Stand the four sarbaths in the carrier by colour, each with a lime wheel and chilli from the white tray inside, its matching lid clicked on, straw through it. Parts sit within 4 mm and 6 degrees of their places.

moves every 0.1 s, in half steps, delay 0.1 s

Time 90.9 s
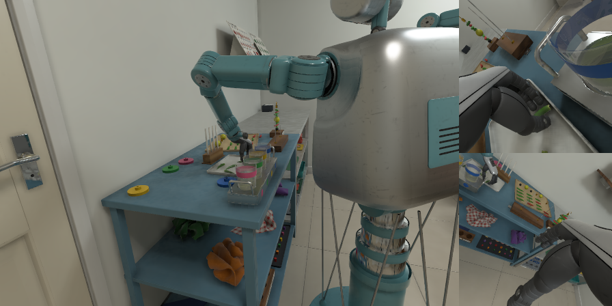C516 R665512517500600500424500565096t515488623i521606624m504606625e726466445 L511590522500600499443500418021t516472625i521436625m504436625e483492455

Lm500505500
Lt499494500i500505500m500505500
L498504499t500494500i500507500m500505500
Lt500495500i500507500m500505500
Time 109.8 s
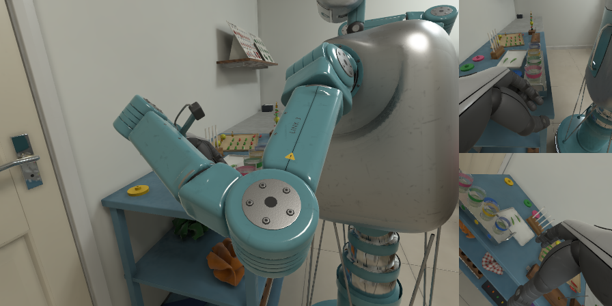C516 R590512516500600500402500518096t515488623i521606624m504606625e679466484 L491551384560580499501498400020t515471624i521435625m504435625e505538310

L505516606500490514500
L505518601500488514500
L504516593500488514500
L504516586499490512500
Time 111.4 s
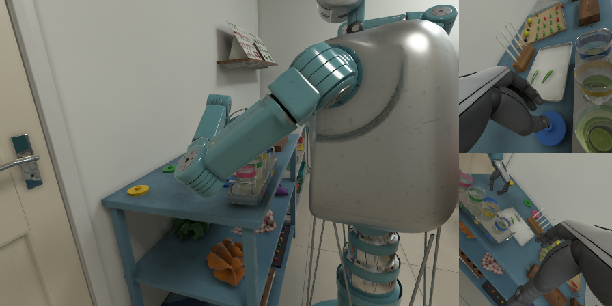C516 R590512516500600500402500518096t515488623i521606624m504606625e679466483 L494566472519598503533496406020t515471624i521435625m504435625e480547382

L505528606497490515500
L505530606497490515500
L504536600498490513500
L504546593499490512500
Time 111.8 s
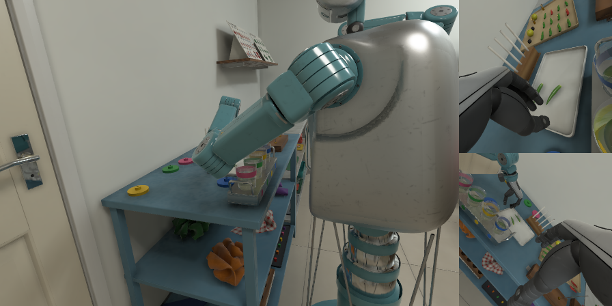C516 R590512516500600500402500518096t515488623i521606624m504606625e679466483 L495572497507600501541498409020t515471624i521435625m504435625e490543408

L503552576500492510500e542486559
L501552547500496507500e525486534
L498540520501498506500e510490514
L498522506e502498504
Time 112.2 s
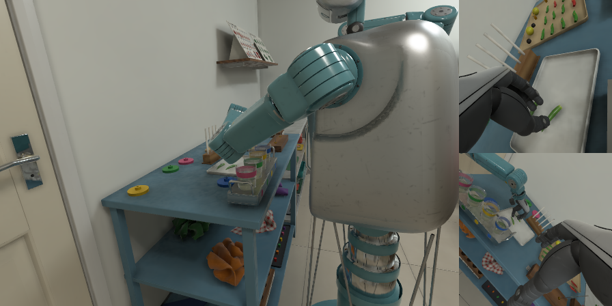C516 R590512516500600500402500518096t515488623i521606624m504606625e679466484 L495582511500600500545499411020t515471624i521435625m504435625e496540417

hold
hold
hold
L501520498498498499500e498498499
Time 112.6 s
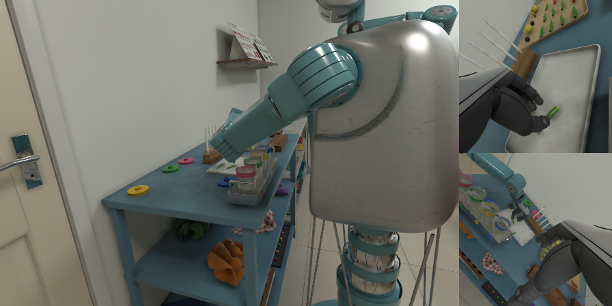C516 R590512516500600500402500518096t515488623i521606624m504606625e679466484 L495583512500600500545500411020t515471624i521435625m504435625e496540417

L501536498e497498498
L498536499e497498498
L500526500e497498498
L501514498e498498499
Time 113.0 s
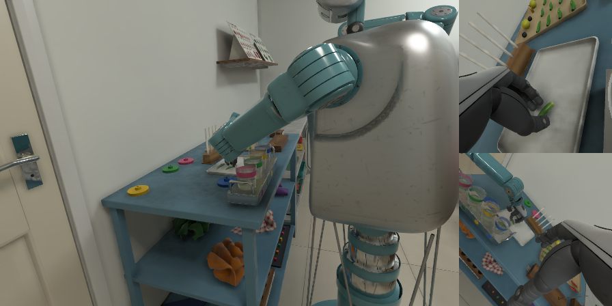C516 R590512516500600500402500518096t515488623i521606624m504606625e679466484 L495589511500600500546500411020t515471624i521435625m504435625e495540417

hold
Lt501500500
hold
Lt501497500i500503500m500502500
L500504500t501495500i500505500m500505500
hold
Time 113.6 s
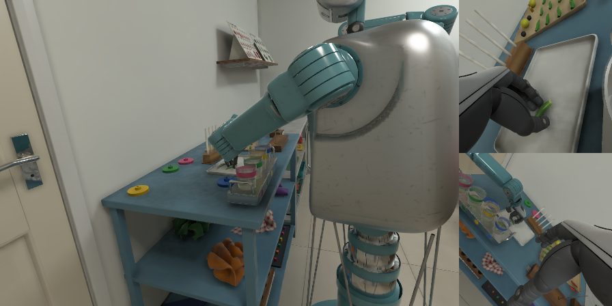C516 R590512515500600500402500518096t515488623i521606624m504606625e679466484 L495590511500600500546500411020t515471624i521435625m504436625e495539417

L501504498t500496500i500506500m500505500
Lt500496500i500506500m500505500
Li500506500m500505500
Lt500496500i500506499m500505500
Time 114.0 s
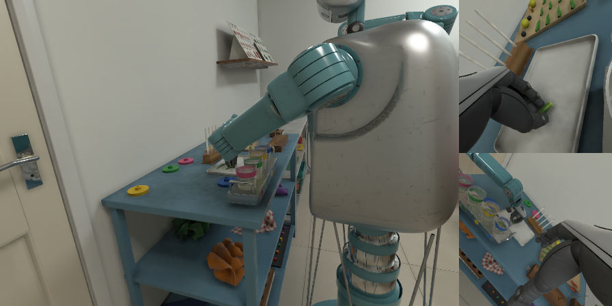C516 R590512516500600500402500518096t515488623i521606624m504606625e679466484 L495590512500600500546500411009t515466624i521441626m504442625e495539417

L501504498t500495500i500508499m500505500
Lt500494500m500505500
Lt500499499i500505499m500506499
Li499502499m500507499
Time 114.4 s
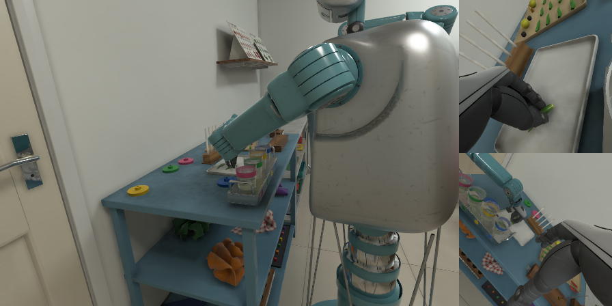C516 R590512516500600500402500518096t515488623i521606624m504606625e679466484 L495590512500600500546500411005t515465625i522445627m504446626e495539417

Lt500494499i499504499m501503499
L501504498t500490499i499505499
L501498498
L501492498t500491498i500505498
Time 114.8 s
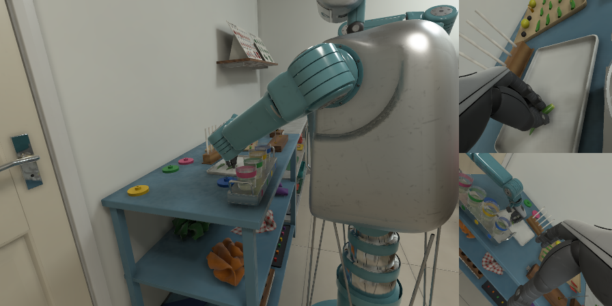C516 R590512516500600500402500518096t515488623i521606624m504606625e679466484 L495590512500600500546500411005t515467626i521446627m504448626e495539417

L500480500t500490497i500507498m500503498
L500468500
L500462500
L500462500
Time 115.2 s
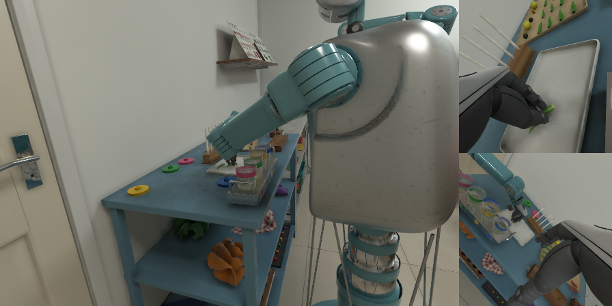C516 R590512516500600500402500518096t515488623i521606624m504606625e679466484 L495586511500600500546500411004t515465626i522446627m504447626e494538417

L500474500m500504499
hold
hold
hold
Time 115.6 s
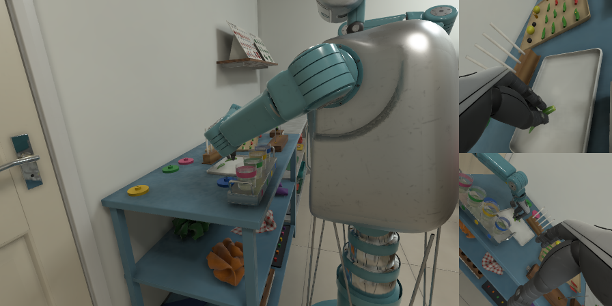C516 R590512516500600500402500518096t515488623i521606624m504606625e679466484 L495580511500600500546500411004t515466626i522447627m504447627e493536418

hold
hold
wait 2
L504484488503500495500
L511466471505500489500
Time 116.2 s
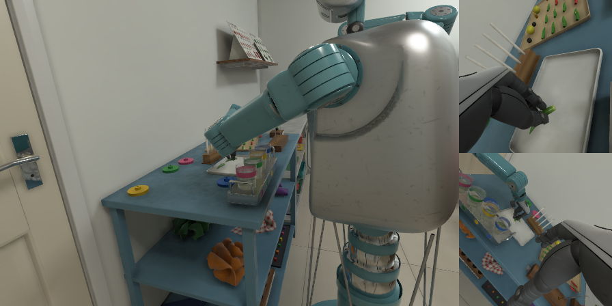C516 R590512516500600500402500518096t515488623i521606624m504606625e679466484 L496580511500600500546500411003t515466626i522447627m504447627e493536418

L515454447510500482500
L520452429512500476500
L524454419513500470500e457522419
L527454416515500469500
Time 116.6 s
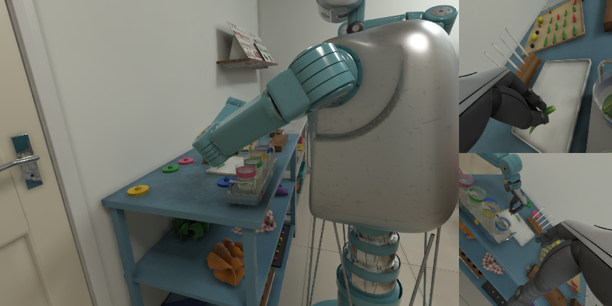C516 R590512516500600500402500518096t515488623i521606624m504606625e679466484 L500570499515599508546500411003t515466626i522447627m504447627e486539407

L526458413515500469500
L526462413515500469500
L526462413516500467500
L527464412516500467500
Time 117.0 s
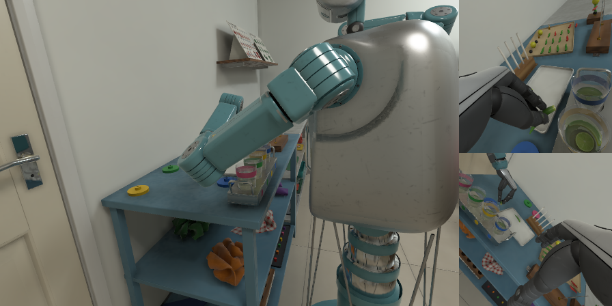C516 R590512516500600500402500518096t515488623i521606624m504606625e679466484 L506561482536591520547501412003t515466626i522447627m504447627e479545388

L528468410513500470500
L529478413512500472500
L522502433510500478500
L514528459508500486500
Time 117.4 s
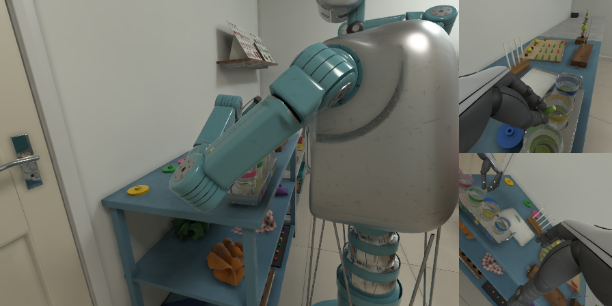C516 R590512516500600500402500518096t515488623i521606624m504606625e679466484 L512555463553579529547501412003t515466626i522447627m504447627e479549367

L507536483
L501532496500500497500
L500520500
hold
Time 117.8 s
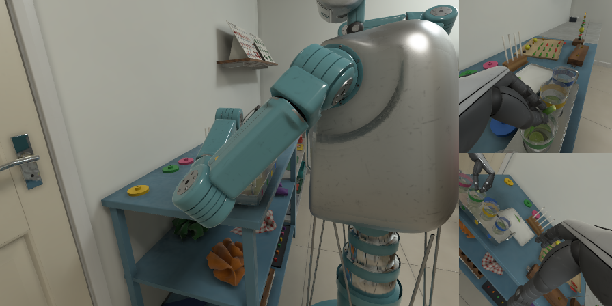C516 R590512516500600500402500518096t515488623i521606624m504606625e679466484 L514561460557576531547500412003t515466626i522447627m504447627e482551357

hold
hold
Lt501492498i499504498m500502498
L500498500t501497499i500495501m500496499
L500496500t501503498i500491499m500490499
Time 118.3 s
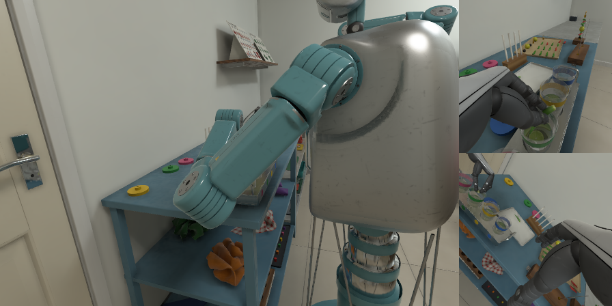C516 R590512516500600500402500518096t515488623i521606624m504606625e679466484 L514562460557576531547500412004t515466626i522446627m504447626e483552357

L499494502t500506499i500490499m500489499
L494482513498498503500t500507499i499491498m500491499
L486474527494496505500i500495499
L473490557486494512500i500498500
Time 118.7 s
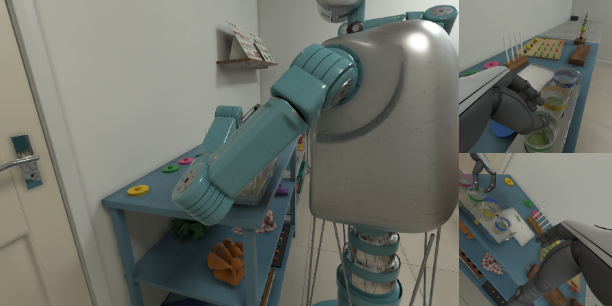C516 R590512515500600500402500518096t515488623i521606624m504606625e679466484 L513559462555578530548500412020t515471624i521436625m504436625e482551359

L461516580480490518500
L458532592477488523500
L458538592475486526500
L458540588476486527500e509470606
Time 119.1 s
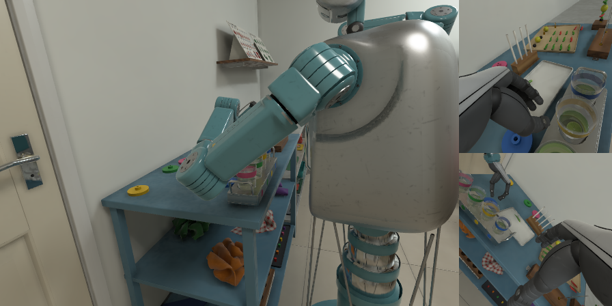C516 R590512516500600500402500518096t515488623i521606624m504606625e679466484 L504563478543588521555493417022t515472624i521435626m504435625e480549379

L458542588476484527500e517466602
L458544588476484527500e527464604
L459544591475486526500
L459544586478486524500
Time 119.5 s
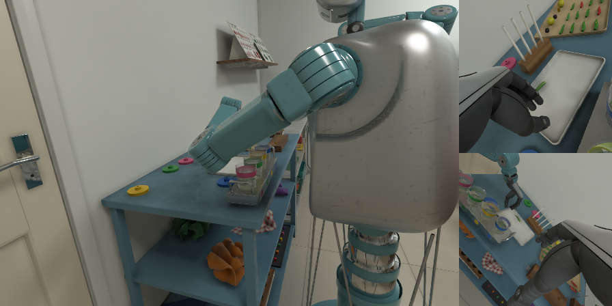C516 R590512516500600500402500518096t515488623i521606624m504606625e679466483 L495572496524597507565490425022t515472624i521435626m504435625e484542402

L462542583481488521500e556450598
L468536568485490519500e554444584
L473526552490494515500e549450566
L482514529496496509500e534470538
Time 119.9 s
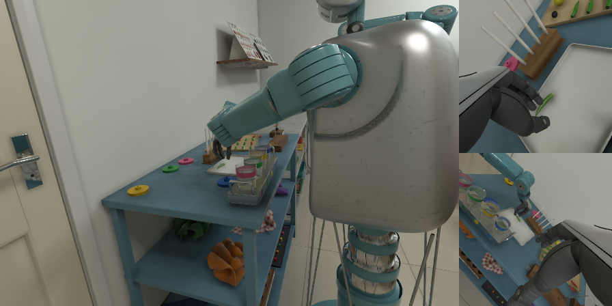C516 R590512516500600500402500518096t515488623i521606624m504606625e679466483 L487581512510599494572488432022t515472624i521435626m504435625e495531423

L492506511500498503500e512490514
hold
hold
L500518500
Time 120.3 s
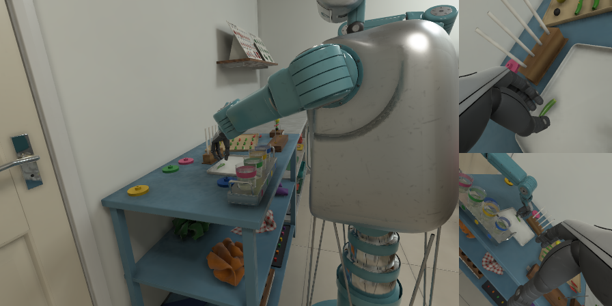C516 R590512515500600500402500518096t515488623i521606624m504606625e679466484 L485582514508599493573489432022t515472624i521435626m504435625e499527428

L500532500e504502501
L500532500e503498502
L500520500e502498501
L509512494e495502497
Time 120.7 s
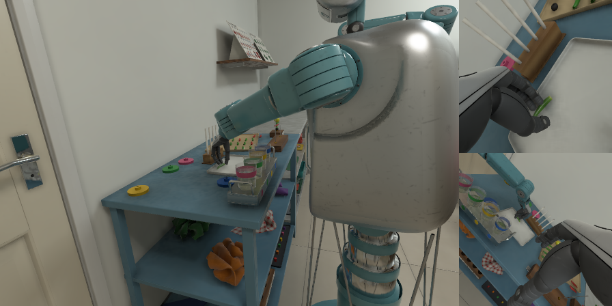C516 R590512516500600500402500518096t515488623i521606624m504606625e679466484 L485587514508599493573490432021t515472624i521435625m504435625e500527428

L517506490e487502491
L521506488e484502489
L518502488e485498490
L513492492m501500501e487492494
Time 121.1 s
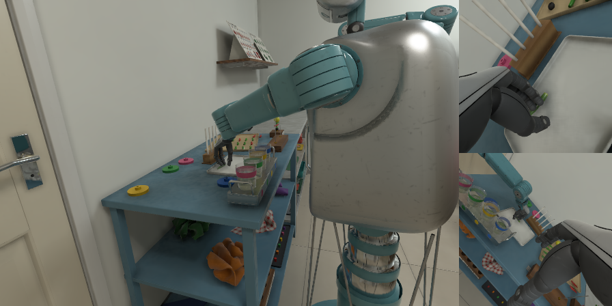C516 R590512516500600500402500518096t515488623i521606624m504606625e679466484 L489588513507599493573490432021t515472624i521436625m504435624e498527426

L504480498e490484498
L500476500
L500478500
L500488500
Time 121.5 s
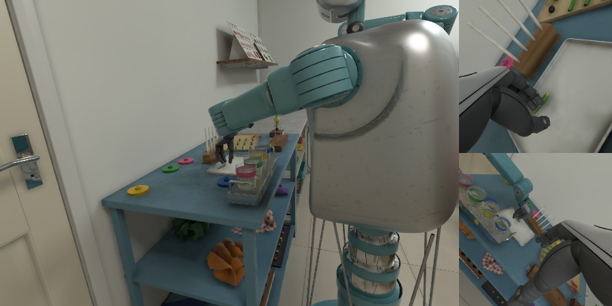C516 R590512516500600500402500518096t515488623i521606624m504606625e679466484 L490584512508599493573490432021t515472624i521435625m505435625e495525426

hold
hold
L500500500
hold
L493500507504500505500
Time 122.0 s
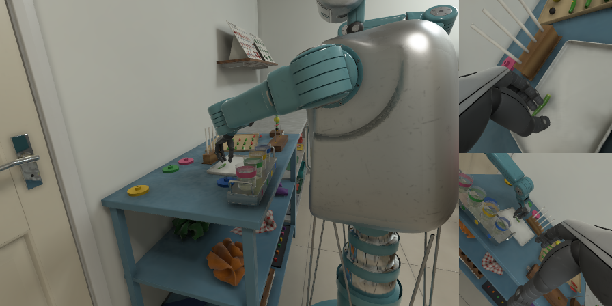C516 R590512516500600500402500518096t515488623i521606624m504606625e679466484 L490583512508599493573490432021t515472624i521435625m505435626e495524426

L479502520509500511500
L478514521509500511500
L486532512507500507500
L495536504505500503500
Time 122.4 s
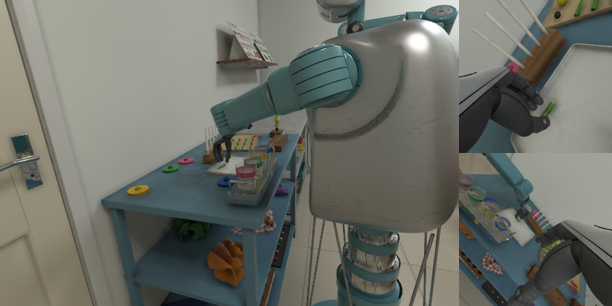C516 R590512516500600500402500518096t515488623i521606624m504606625e679466484 L486585515502600498573498432021t515472624i521435625m505435626e496525427

L498528499503500502500
L500516500
hold
Lt500499500
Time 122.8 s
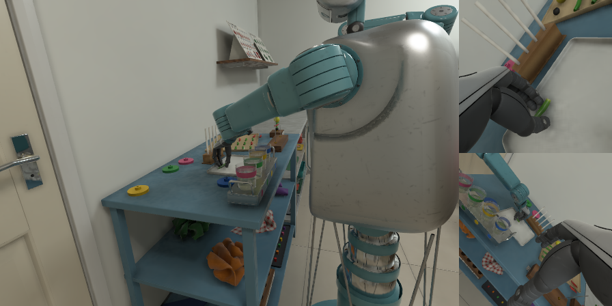C516 R590512515500600500402500518096t515488623i521606624m504606625e679466484 L485590516500600500573500432021t515472624i521435625m505435625e498528426

hold
Li500501500m499501500
Lt501495500i500505500m499505500
hold
L500502500i500505500m500506500
Lt500496500i500506500m500506500
Lt500496500i500505500m500506500
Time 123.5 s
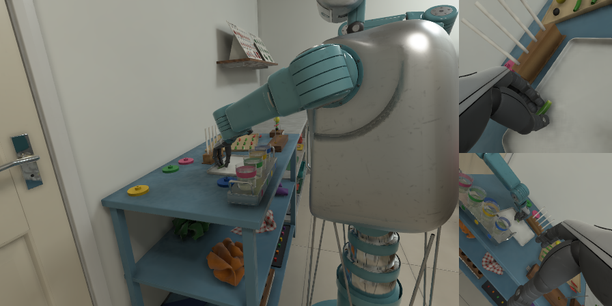C516 R590512516500600500402500518096t515488623i521606624m504606625e679466484 L486590516500600500573500432013t515468624i521440626m504440626e498528426

Lt500496500i500506500m500506500
Lt500496500i500507499m500506499
Lt500494500i500507499m500507499
Lt500498499i500508498m500507499
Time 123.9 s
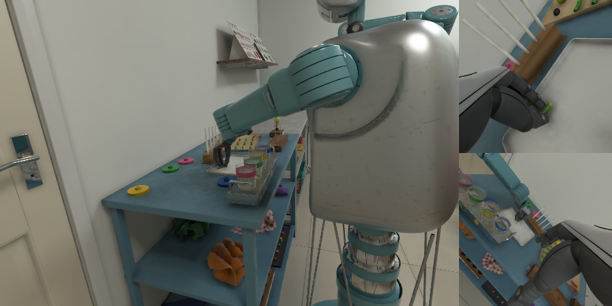C516 R590512516500600500402500518096t515488623i521606624m504606625e679466484 L485590516500600500573500432006t515466625i522444626m504446626e498528426

Lt500498499i499503499m501507499
Lt500492498i499505498m501503498
Li499504499
L501500498
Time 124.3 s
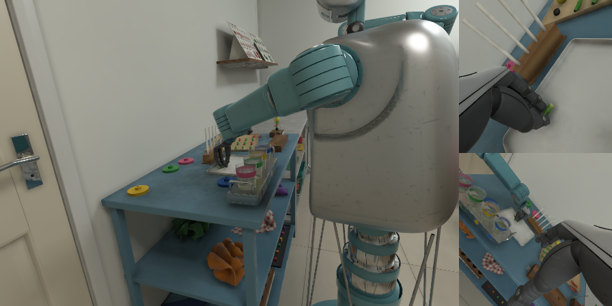C516 R590512516500600500402500518096t515488623i521606624m504606625e679466484 L485590516500600500573500432006t515469625i521447626m504449626e498528426

L501494498
L501484498
L500472500
L500464500
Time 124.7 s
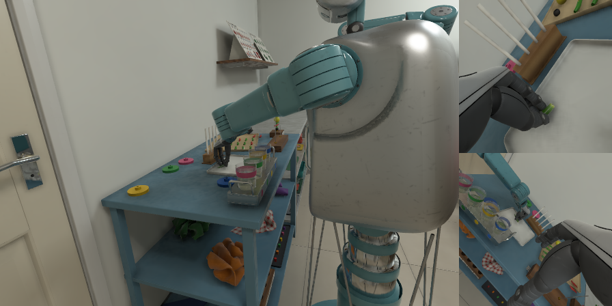C516 R590512516500600500402500518096t515488623i521606624m504606625e679466484 L486588516500600500573500432005t515467625i522446627m504447626e497527426

L500458500
L500468500e490478500
hold
L500498500
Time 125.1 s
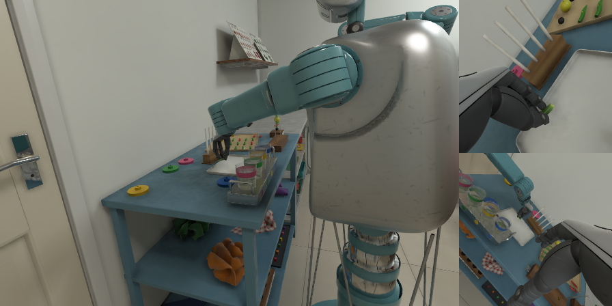C516 R590512516500600500402500518096t515488623i521606624m504606625e679466484 L486581516500600500573500432005t515467625i522446627m504447626e495523426

hold
hold
L508492491502502497500
L522482476506504492500
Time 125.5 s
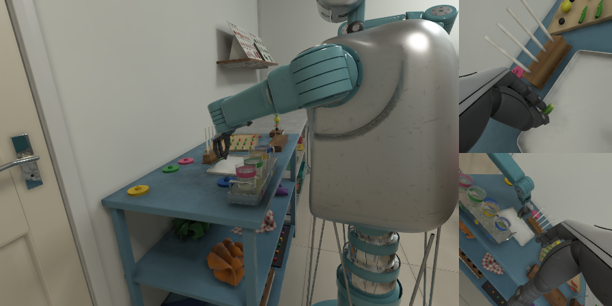C516 R590512516500600500402500518096t515488623i521606624m504606625e679466484 L486580515500600500573500432005t515467625i522446627m504447626e495523426

L535470461510506485500
L544460450515512479500
L548456445517514475500
L549456444518514474500e449510430
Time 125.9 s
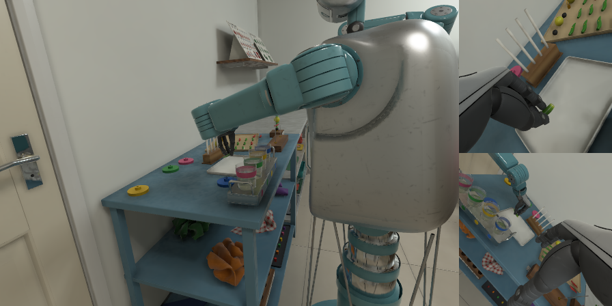C516 R590512516500600500402500518096t515488623i521606624m504606625e679466484 L494573507512599509568498427005t515467625i522446627m504447626e485524416

L549456447518514474500e456510430
L548458448519516472500e465512432
L547460450519516472500
L548462448519514472500
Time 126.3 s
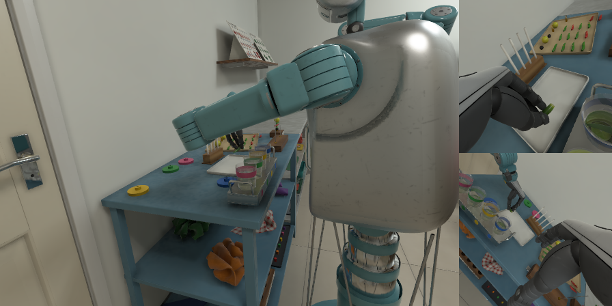C516 R590512516500600500402500518096t515488623i521606624m504606625e679466484 L505563496532592521560498420005t515467625i522446627m504447626e475527401

L550464445518514474500
L554464443518516474500
L548482448516514477500
L536512462511510484500
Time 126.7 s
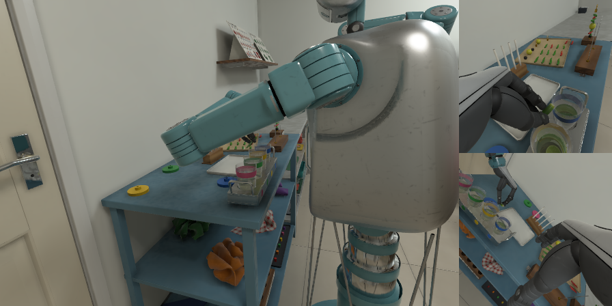C516 R590512516500600500402500518096t515488623i521606624m504606625e679466484 L517555485551581529551499414005t515467625i522446627m504447626e472531387

L521530480507506490500e505522469
L507534493
L501526498
hold
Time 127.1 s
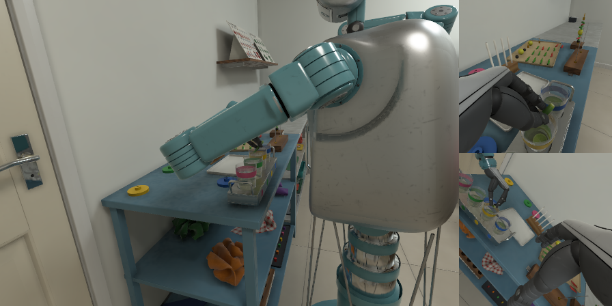C516 R590512516500600500402500518096t515488623i521606624m504606625e679466484 L521561481557577531547500412005t515467625i522446627m504447626e472536380

hold
hold
Lt500494499i499503499m500502499
L499498502t500498499i500497499m500496499
Lt500503499i500491499m500490499
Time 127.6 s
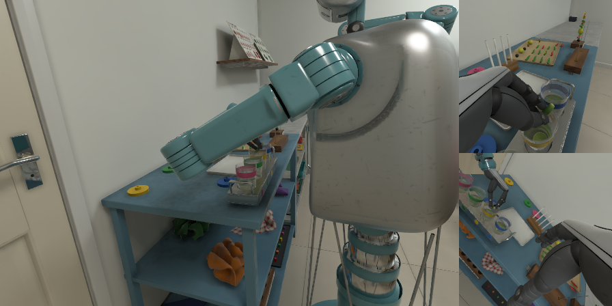C516 R590512516500600500402500518096t515488623i521606624m504606625e679466484 L521561481557577531547500412005t515467626i521446627m504447626e473537379

L500494500t500504499i500487500m500489499
L501480498t500505499i500491499m500491500
L500466500i500496500
L497460500m500499500
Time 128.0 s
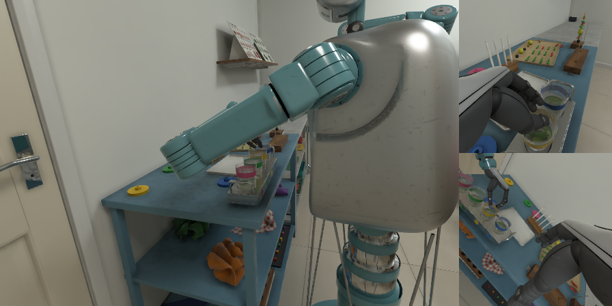C516 R590512516500600500402500518096t515488623i521606624m504606625e679466484 L521559481557577530547500412019t515470625i521435626m504436625e472536380

L500464500
L500478500
hold
L500500500
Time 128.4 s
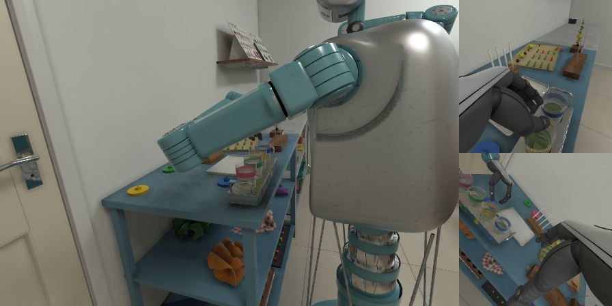C516 R590512516500600500402500518096t515488623i521606624m504606625e679466484 L521552481557577530547500412021t515471624i521435626m504435625e471533381

hold
L497502498499500502500t500503500i500498500m500497500
L479508492495500507500t500507500i500493500m500492500
L459516486491500516500
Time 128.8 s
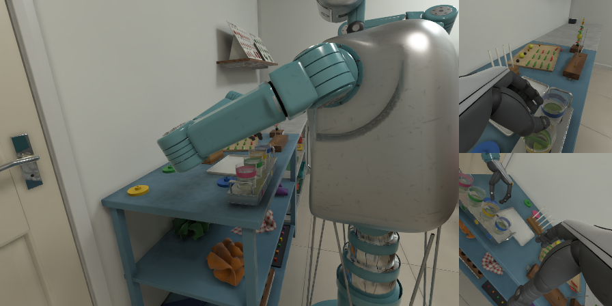C516 R590512516500600500402500518096t515488623i521606624m504606625e679466484 L520552481556577530547500412022t515472624i521435626m504435625e471533381

L442524482487500525500
L436530477484500530500
L434532476483500532500e486470488
L437532478483500532500
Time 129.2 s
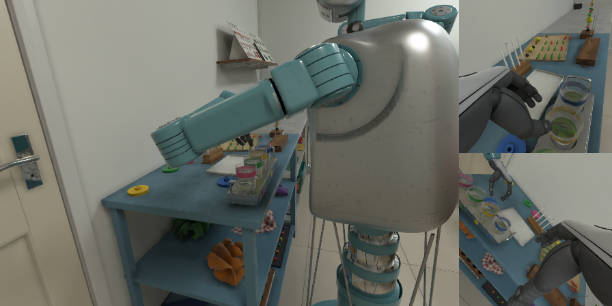C516 R590512516500600500402500518096t515488623i521606624m504606625e679466484 L507559476540589522547500412035t515478624i521428626m504427625e468527377

L442538482482500533500
L448546483482500533500
L459558486482500533500
L468568490483500532500
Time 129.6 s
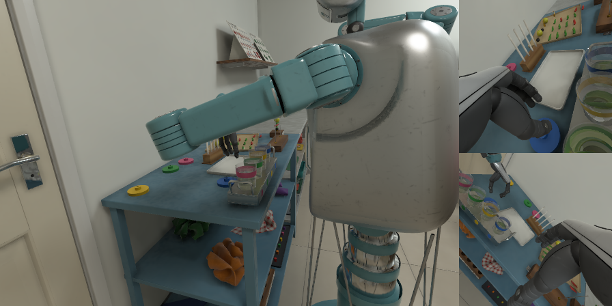C516 R590512516500600500402500518096t515488623i521606624m504606625e679466484 L495566472520597511547500412035t515478624i521428626m504427625e467525378

L482564495487500525500
L492552497492500519500
L498530499495500511500
hold
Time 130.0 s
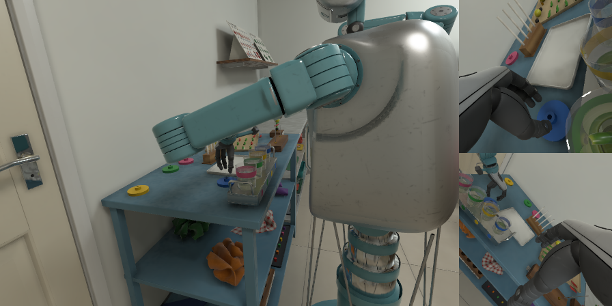C516 R590512516500600500402500518096t515488623i521606624m504606625e679466484 L490580470501600501547500412036t515478624i521428626m504427625e469529381

hold
L500500500
L500504500
L500520500501500498500e501502498
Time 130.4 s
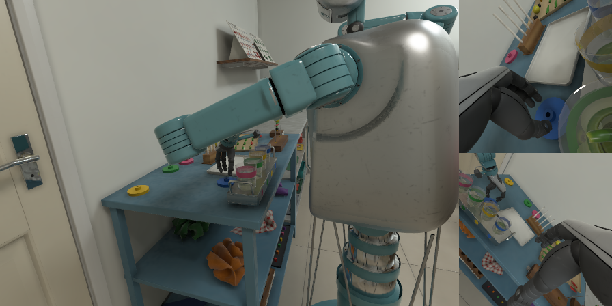C516 R590512516500600500402500518096t515488623i521606624m504606625e679466484 L490581470500600500547500412036t515478624i521428626m504427625e469529382

L500534500501502498500
L500534500
L500526500
L500514500
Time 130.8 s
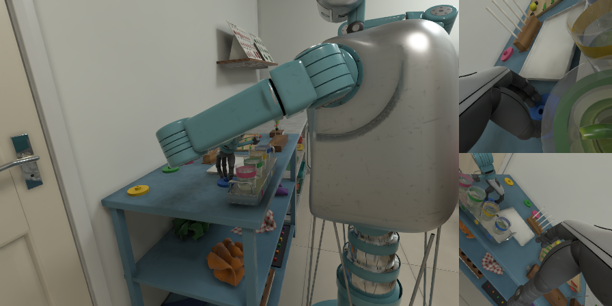C516 R590512516500600500402500518096t515488623i521606624m504606625e679466484 L490587470500600500547500412036t515478624i521428626m504427625e470531381

L500506500
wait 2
Lt500495500i500506500m500505500
hold
Li500506500m500505500
